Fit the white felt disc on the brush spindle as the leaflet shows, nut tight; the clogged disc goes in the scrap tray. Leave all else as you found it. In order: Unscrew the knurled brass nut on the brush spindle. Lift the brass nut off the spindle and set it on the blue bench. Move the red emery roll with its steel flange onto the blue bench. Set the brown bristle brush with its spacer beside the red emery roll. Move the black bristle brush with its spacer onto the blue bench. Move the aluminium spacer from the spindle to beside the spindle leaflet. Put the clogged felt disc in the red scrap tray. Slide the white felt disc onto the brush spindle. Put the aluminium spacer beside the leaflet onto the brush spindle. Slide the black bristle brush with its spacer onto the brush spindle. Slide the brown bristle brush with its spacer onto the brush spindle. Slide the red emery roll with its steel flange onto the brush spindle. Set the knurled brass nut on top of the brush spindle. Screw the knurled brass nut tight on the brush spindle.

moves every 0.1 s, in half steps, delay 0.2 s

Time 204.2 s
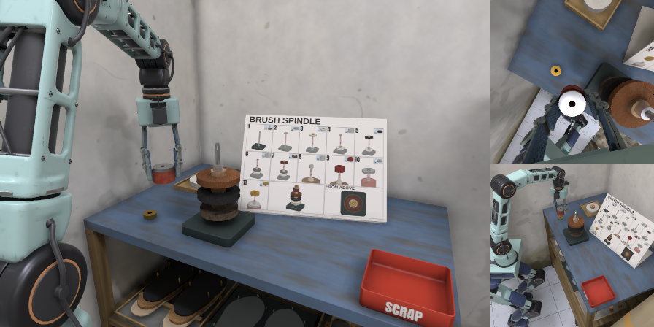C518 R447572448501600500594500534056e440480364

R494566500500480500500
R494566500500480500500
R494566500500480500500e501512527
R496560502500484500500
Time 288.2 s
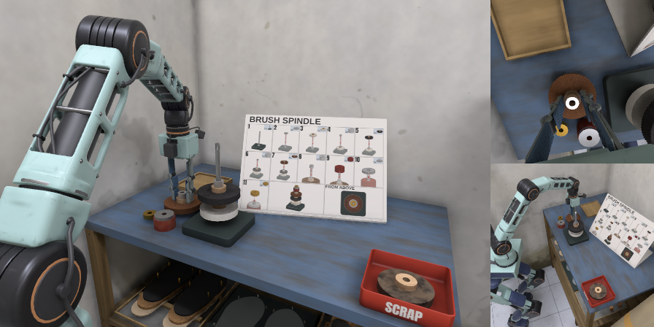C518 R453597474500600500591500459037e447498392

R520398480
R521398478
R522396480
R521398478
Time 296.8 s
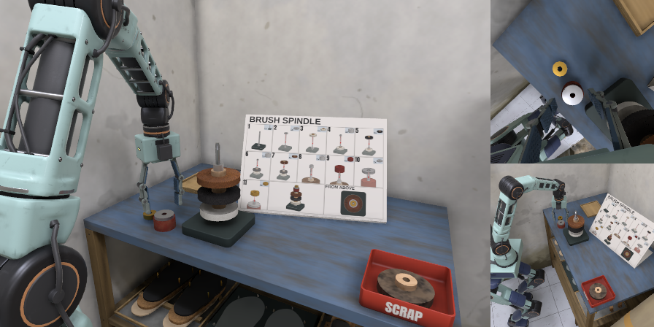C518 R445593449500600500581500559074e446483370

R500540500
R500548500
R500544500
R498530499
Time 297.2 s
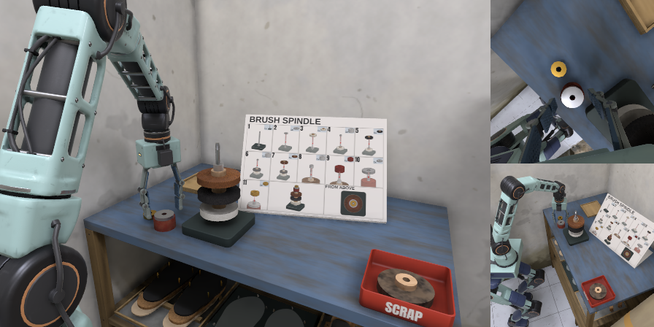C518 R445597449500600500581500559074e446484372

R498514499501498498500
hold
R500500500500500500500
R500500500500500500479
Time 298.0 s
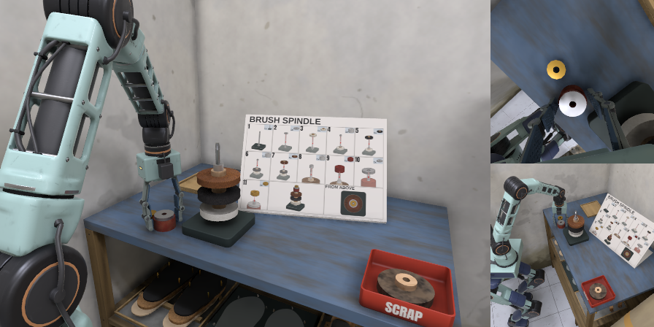C518 R445605448500600500580500559064e447486375

hold
R500500500500500500496
hold
hold
hold
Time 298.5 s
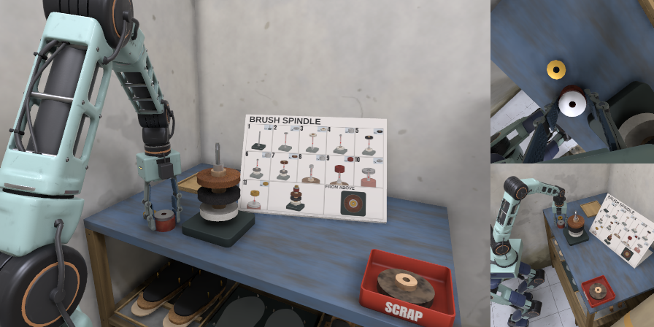C518 R445605448500600500580500559056e447486375

hold
R499488502
R500474500500502500500
R506452500500508500500
R511434499500514500500
R518420500500522500500
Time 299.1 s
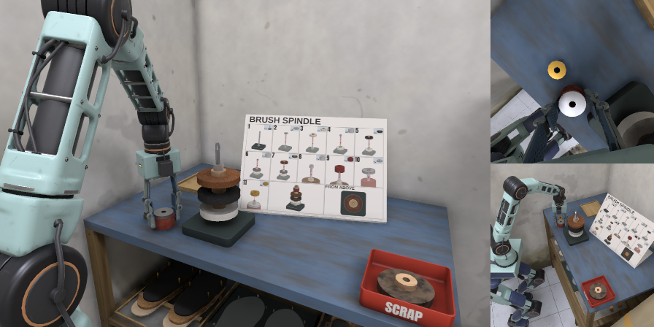C518 R445602448500600500581500559056e447485374

R523416498500530500500
R527412499500534500500
R527412499499534502500
R527412499500534500500
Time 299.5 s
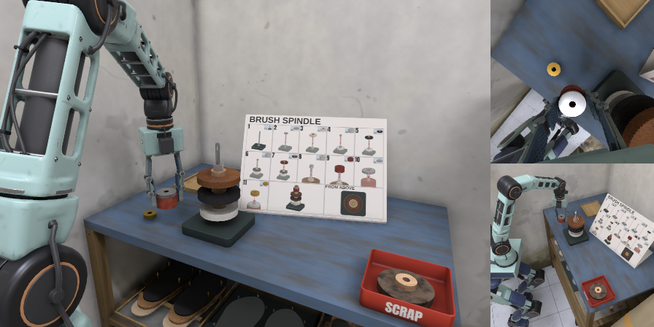C518 R449586448500600500589500545056e445482367

R525410498500536500500
R525410498498536499500
R527412499498534499500
R527416499500534500500
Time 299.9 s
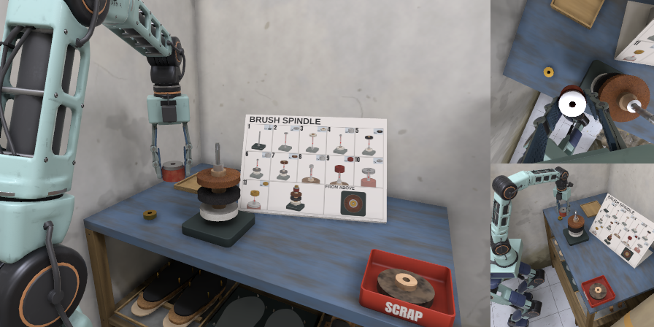C518 R454567448500600500598500520056e444480362

R531420498500534500500
R544436498500534500500
R557454498500536500500
R571474497500534500500
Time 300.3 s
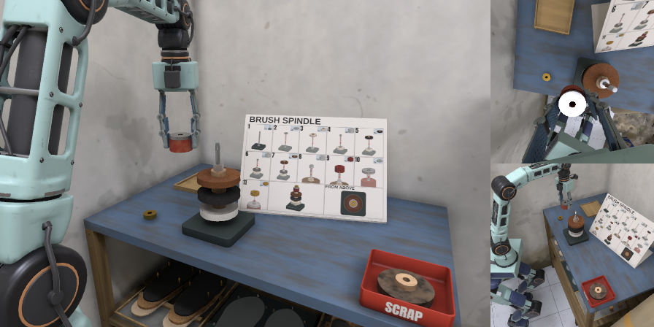C518 R461548448500600500600500494056e444480362

R576488497500532500500
R568498497500526500500
R552504497500520500500
R530512499501512498500
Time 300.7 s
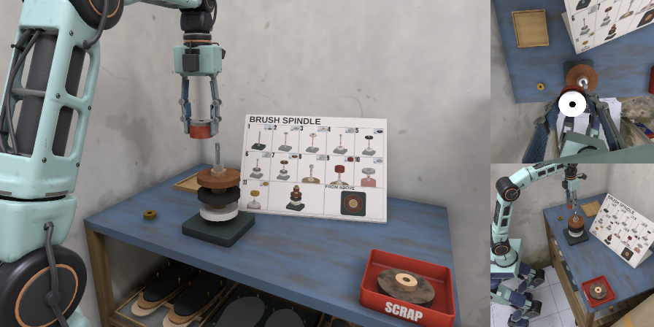C518 R475541447500600500595500469056e448481364

R511516499
R501510498
R500502500
hold
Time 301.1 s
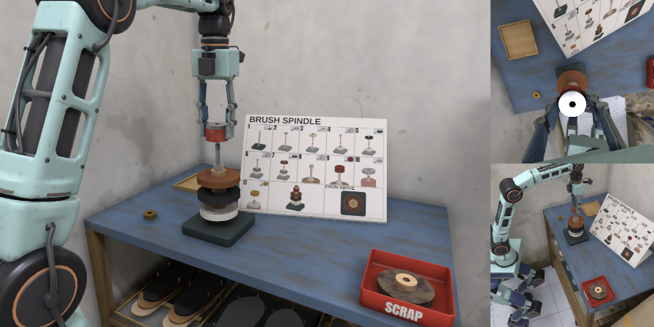C518 R482544447500600500591500459056e450482366

hold
R500500500
R500504500
R500506500
R500508500
R500510500
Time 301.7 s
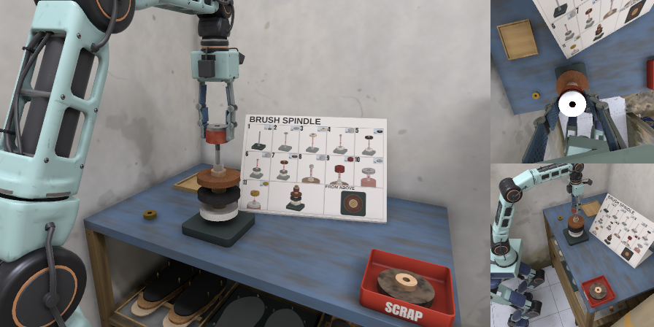C518 R483545447500600500591500460056e450482365

R500510500
R500510500
R498510499
R500510500
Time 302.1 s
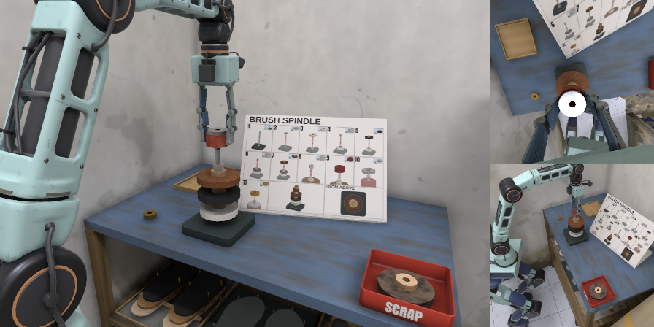C518 R483547447500600500591500460056e450482365

R500508500
R500510500
R500510500
R500506500
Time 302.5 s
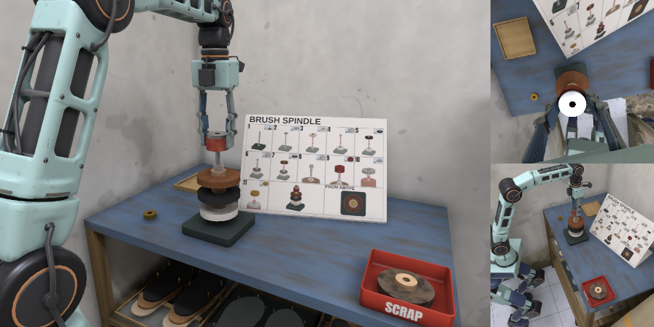C518 R482549447500600500591500460056e450482365

R500502500
hold
hold
R500510500
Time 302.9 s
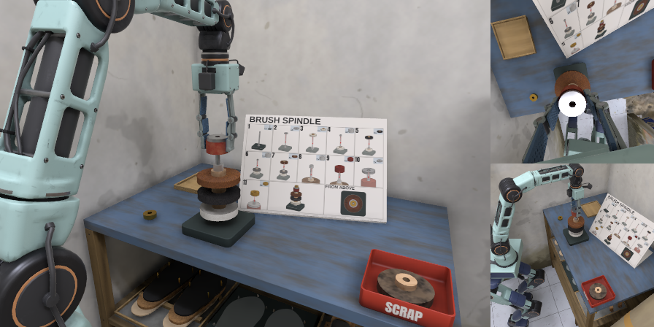C518 R482551447500600500591500460056e450482365

R500522500
R501530498
R501528498
R500522500
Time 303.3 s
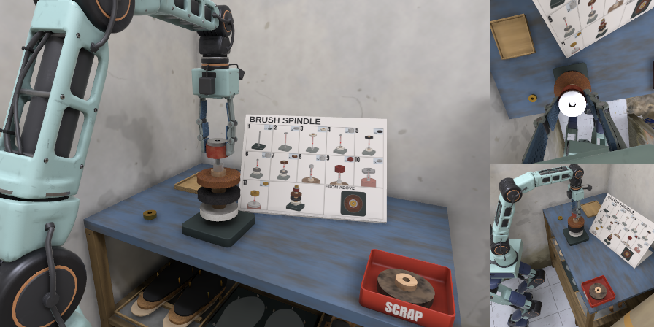C518 R482554447500600500591500460056e450482365

R500516500
hold
hold
R500500500
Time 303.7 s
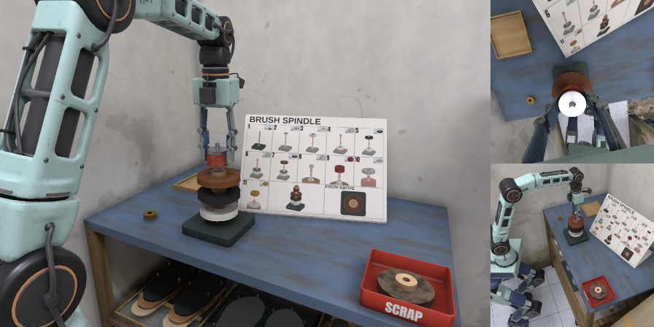C518 R483559447500600500591500460056e450482365

hold
R500500500500500500517
hold
hold
hold
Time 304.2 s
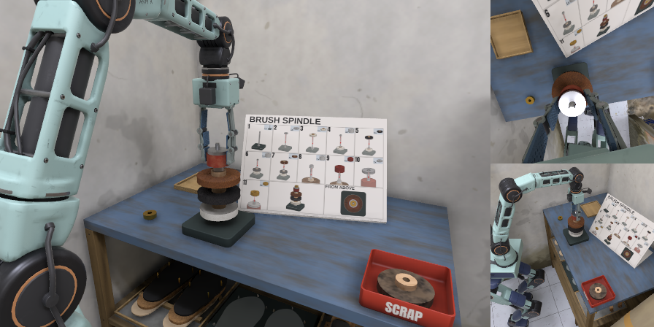C518 R483559447500600500591500460058e450482365

R500498500
R500488500
R500472500
R497448500
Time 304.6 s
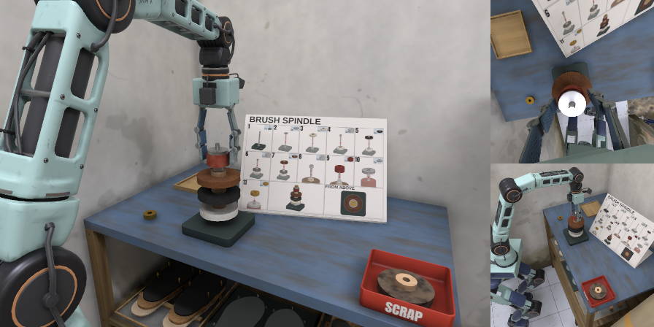C518 R483559447500600500591500460073e450482365

R494432500500498500500
R479440506498492499500
R460458510498486499500
R432480518499476502500
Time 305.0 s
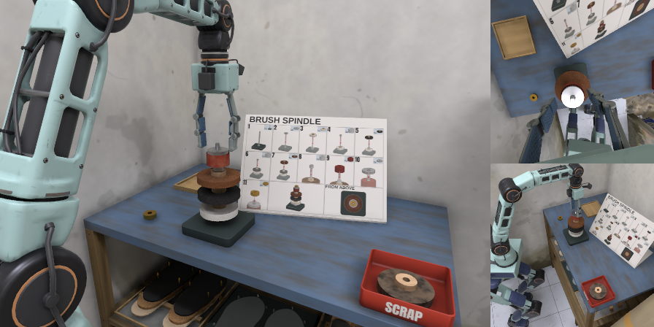C518 R482549447500600500592500460073e450482365

R414496524500470500500
R407512526500466500500
R410526523500462500482
R425544520499462502500
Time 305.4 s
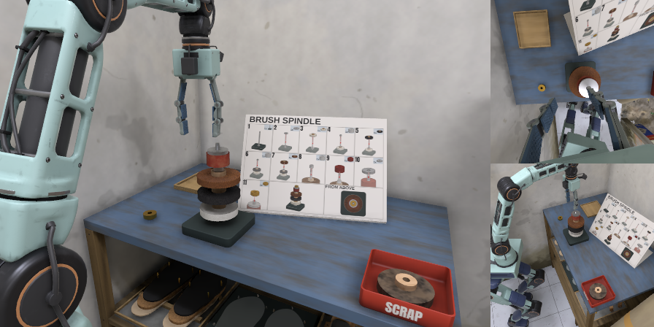C518 R469543451500600500597500475073e447482366

R436562519499464502500
R447580516502464501500
R454590511502464501500
R460596510500464500500
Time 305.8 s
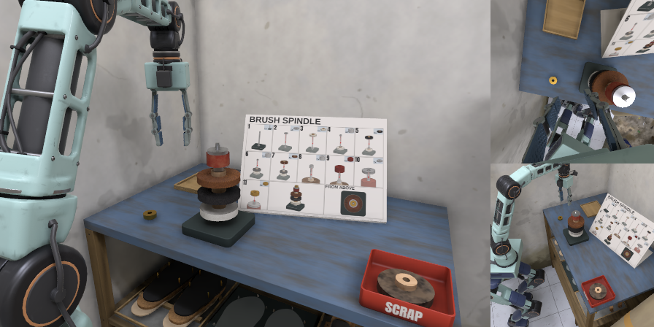C518 R452553455500600499600500503055e444482368

R460600513500462500500
R458598512502462501500
R460594510502464501500
R461590509500468500500
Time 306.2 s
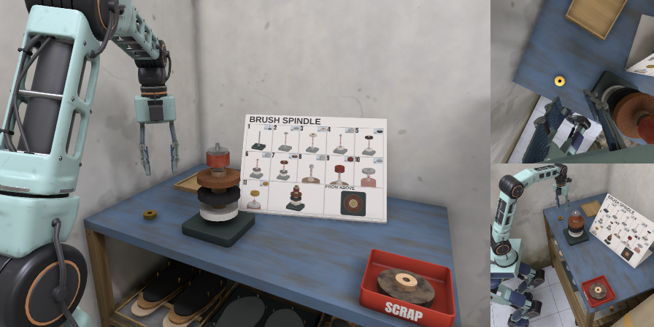C518 R442573458501600499595500531055e444484372

R467578508500472500500
R475558508502478501500
R486534504502486501500
R494516500
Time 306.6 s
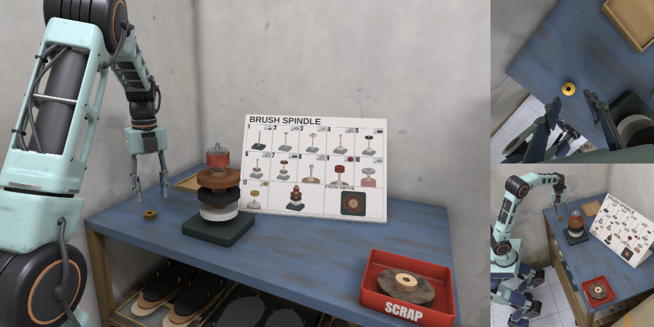C518 R434593460500600499584500554055e444488380

hold
R500498500500500500500
R500498500
hold
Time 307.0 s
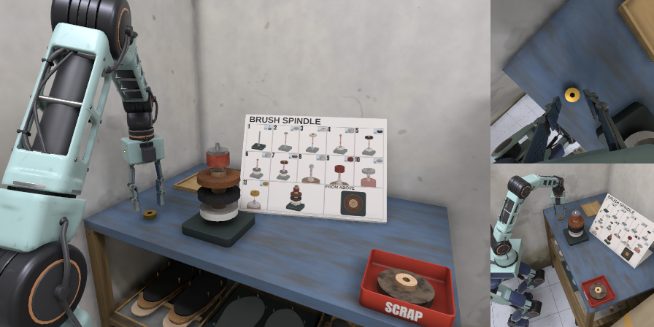C518 R432598460500600500581500559055e444490382

hold
R500506500
R500516500
R500526500
R500532500
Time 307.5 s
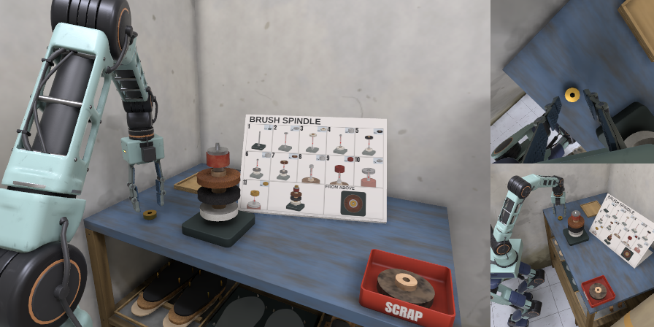C518 R432598460500600500581500559055e444490382

R500528500
R500520500
R500508500
hold
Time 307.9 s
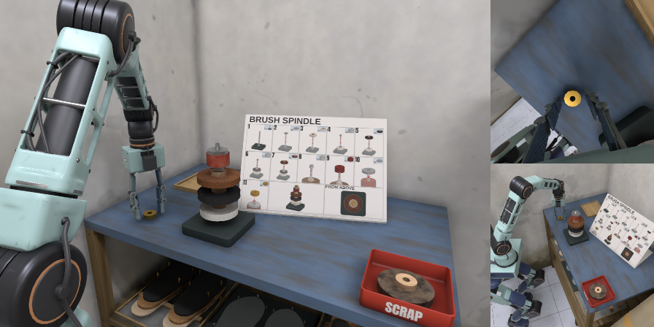C518 R432604460500600499581500559055e445491385

R500500500
R500500500500500500476
hold
hold
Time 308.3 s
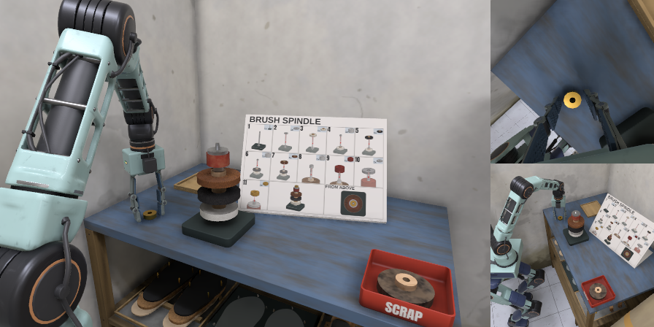C518 R432605460500600500581500559055e445492385

hold
hold
hold
R500500500500500500494
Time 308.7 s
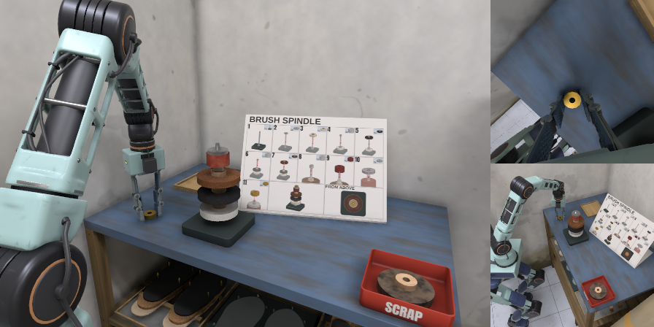C518 R432605460500600500581500559036e445492385

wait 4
R500488500
R503472500500498500500
R510454498500492500500
R517444496500482500500
R525438492500472500500
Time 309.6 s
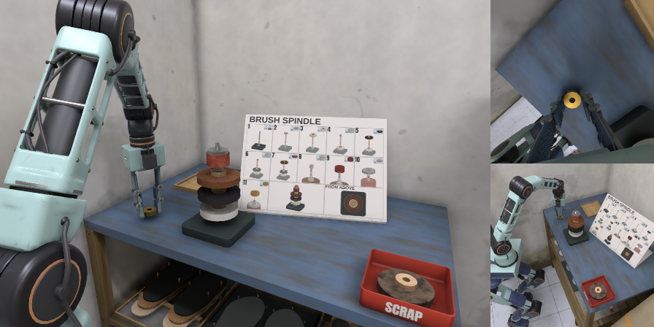C518 R432601460500600500580500560036e445491384

R531440492500468500500
R533442492500466500500
R535440490498462499500
R535440490498462499500
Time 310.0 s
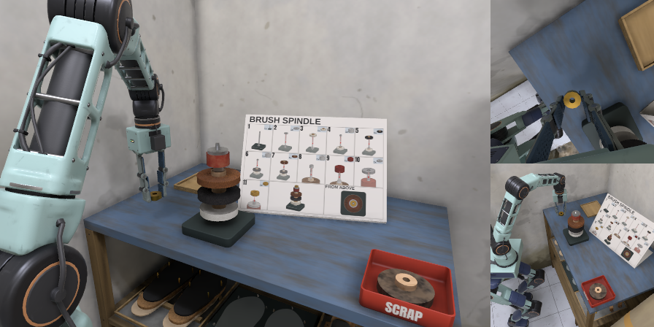C518 R438588459500600500566500575036e447487377

R535440490500464500500
R535442490500464500500
R536440491500462500500
R535440493498464499500
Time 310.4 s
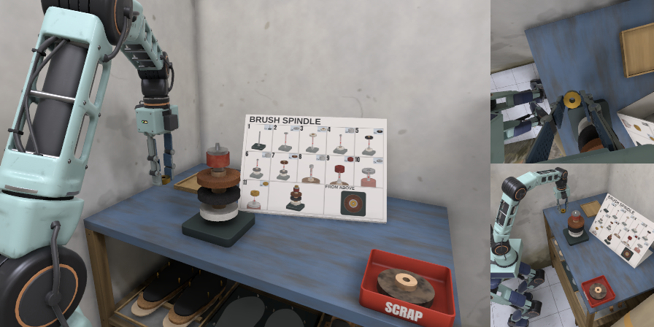C518 R446575457500600500542500591036e448484372

R533440492498464499500
R533440492498462499500
R535440490500462500500
R535442490500464500500
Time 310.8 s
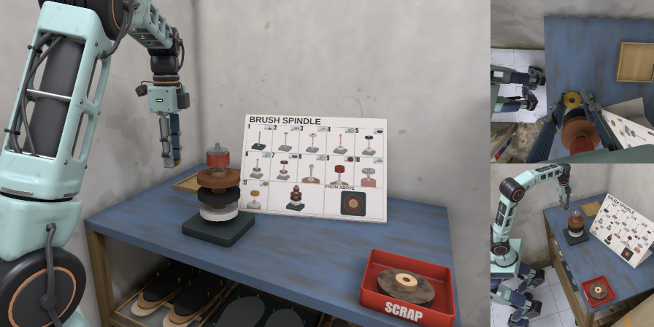C518 R453562455500600500515500599036e450483368

R535442490500464500500
R536448491498464499500
R540454490498464499500
R546464489499464502500
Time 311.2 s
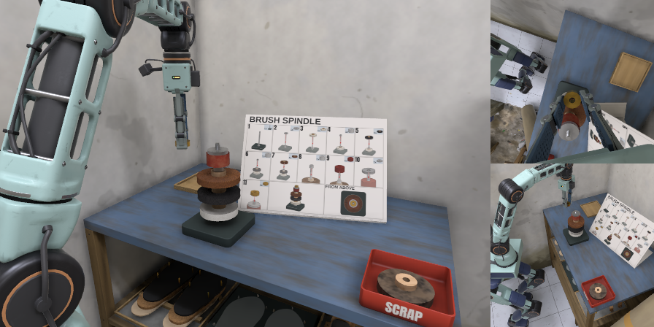C518 R461549453500600500487500599036e452482365

R553472487500464500500
R560486485500464500500
R561494484498464499500
R554500486500470500500
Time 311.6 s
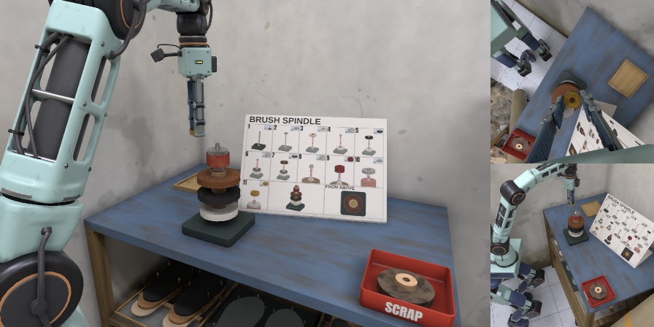C518 R471542450500600500461500592036e455483365

R542504488500476500500
R525512492500486500500
R513518498500494497500
R503514500
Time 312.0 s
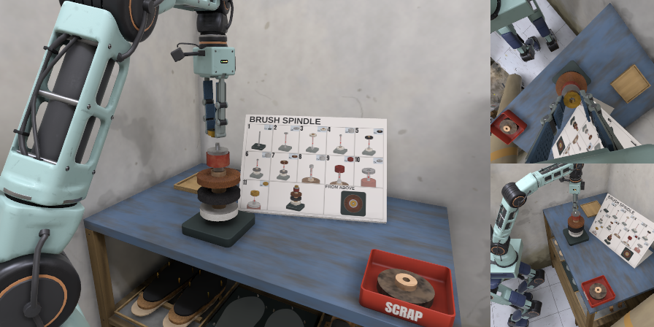C518 R482542447499600500442500582036e459484363

hold
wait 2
R500500500
R500502500
R500506500
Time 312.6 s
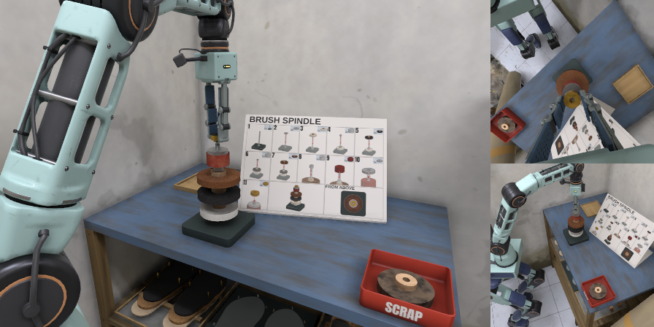C518 R483545447501600500441501581036e459484363

R500510500
R500510500
R501510498
R501512498
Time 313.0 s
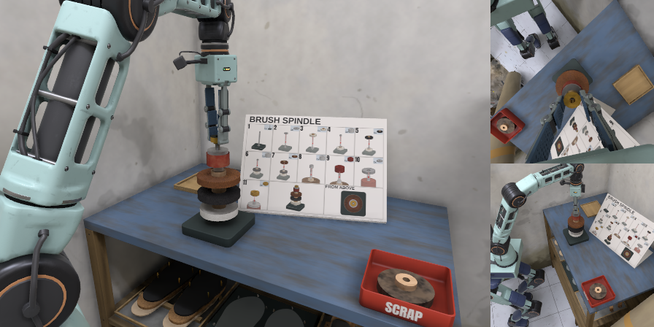C518 R483546447501600500441501581036e459484363

R500512500
R500512500
R503510500
R500500500
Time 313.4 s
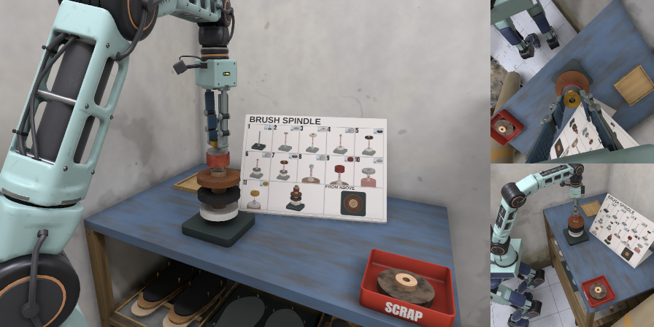C518 R482549447500600500441500581036e459483362

hold
hold
hold
hold
hold
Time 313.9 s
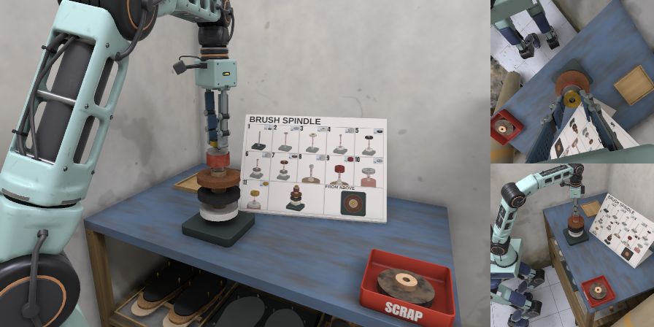C518 R482549447501600500441500581036e459483362

R503500500500520503500
R503502500500544503500
R503502500500572500500
R503502500500594500500
R503502500500602500500
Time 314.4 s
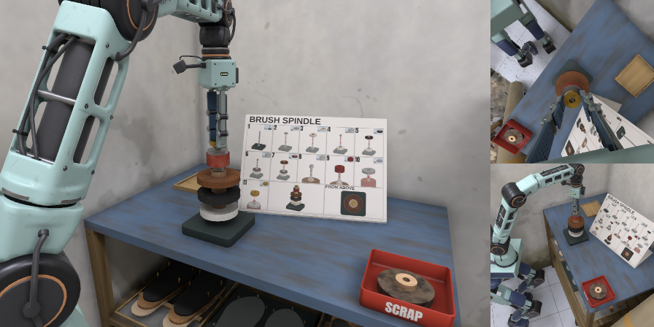C518 R483549447499600500461500592036e459483363

R503502500500602500500
R503502500500602500500
R503502500500604500500
R503502500500604500500
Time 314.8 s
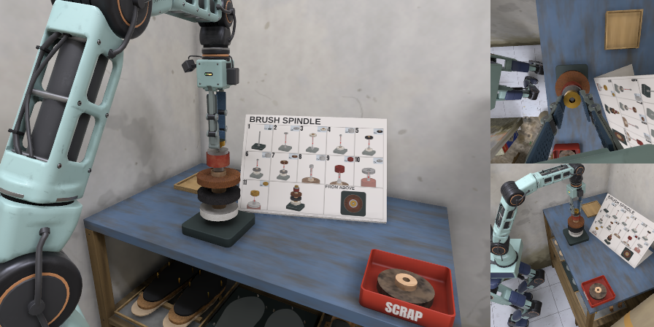C518 R483549447499600500535501594036e457483363

R503502500498602499500
R503502500498604499500
R503502500500604500500
R503502500500604500500
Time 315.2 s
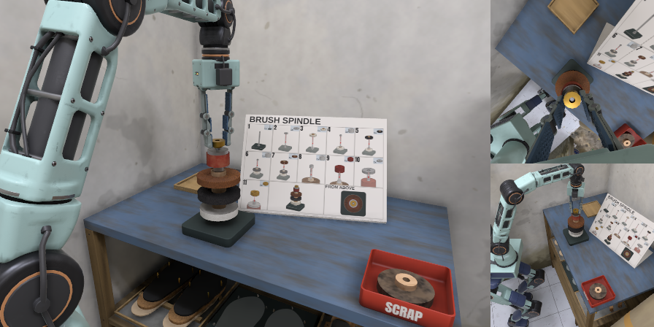C518 R483549447499600500591501542036e454483364

R503502500500604500500
R503502500498604499500
R503502500498604499500
R503502500500604500500
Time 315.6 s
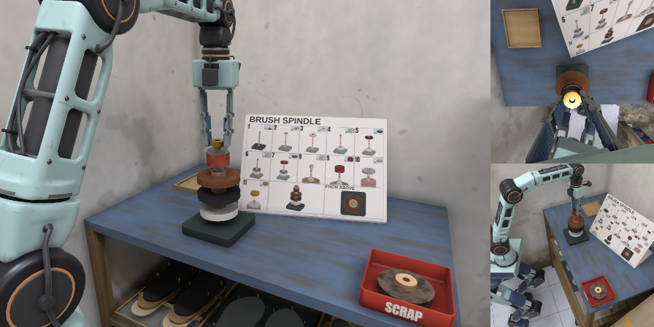C518 R482549447499600500594501466036e452482365

R503502500500606500500
R503502500498604499500
R503502500498604499500
R503502500498604499500
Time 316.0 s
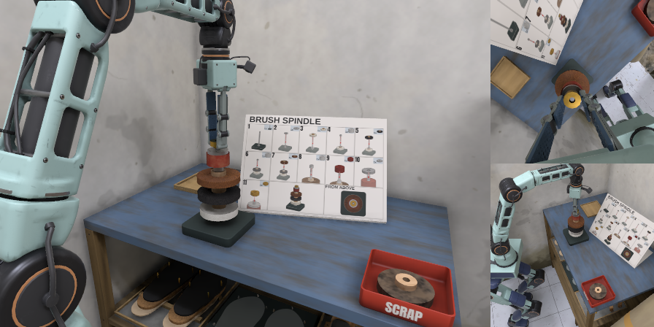C518 R482549447499600500543500409036e450482366

R503502500498604499500
R503502500498604499500
R503502500498604499500
R503502500498604499500
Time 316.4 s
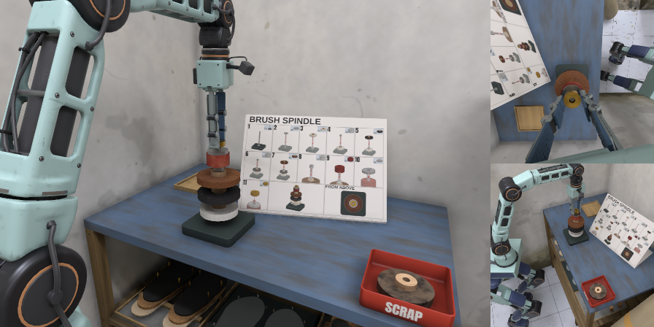C518 R482549447499600500467500406036e448482366

R503502500498604499500
R503502500500604500500
R503502500500602500500
R503502500500582500500
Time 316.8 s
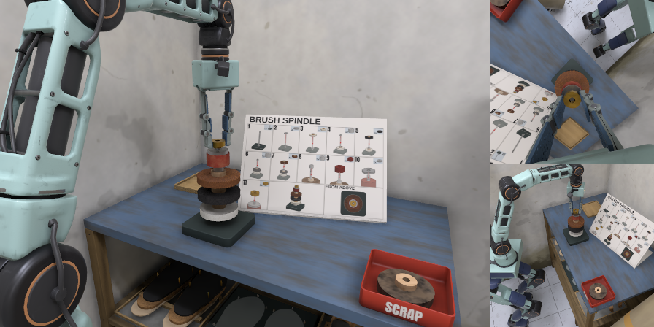C518 R483549447500600500410500457036e446482367

R503502500500560500500
R503502500500532500500
hold
hold
